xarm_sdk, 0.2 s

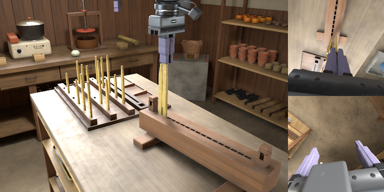R 397 -431 1193, 0 0 -100, 0 -100 0, 94. L 26 843 1171, 0 0 -100, 71 70 0, 6. Base. Camera 21 1610 1376, 8 -92 -39, -100 -9 -1
right.set_servo_cartesian([396.6, -430.6, 1192.9, -179.9, 0.0, 0.0])
right.set_gripper_position(850)
left.set_servo_cartesian([25.6, 842.9, 1170.8, 179.9, -0.3, 134.7])
left.set_gripper_position(54)
base.move(0.0, 0.0, 0.0)

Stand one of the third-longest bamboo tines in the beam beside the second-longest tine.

right.set_servo_cartesian([396.6, -430.7, 1193.0, -180.0, 0.0, 0.0])
left.set_servo_cartesian([11.4, 830.8, 1148.1, 180.0, -0.3, 135.0])
left.set_gripper_position(0)
base.move(0.0, -0.1, 0.0)
